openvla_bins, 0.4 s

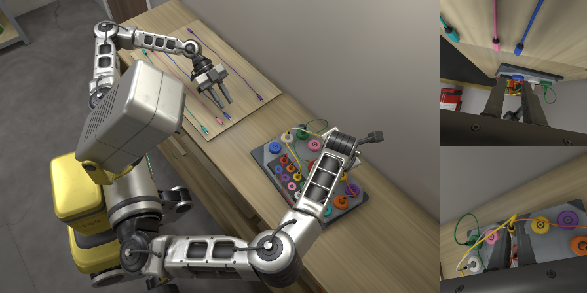R 345 16 900, 37 7 92, 48 84 -26, 10. L 18 -149 1080, 54 84 10, 79 -54 28, 24. Base. Camera 928, -1 -51 -86

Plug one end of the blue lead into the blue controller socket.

142 160 149 108 151 97 0 129 134 137 124 127 127 55 128 128 128
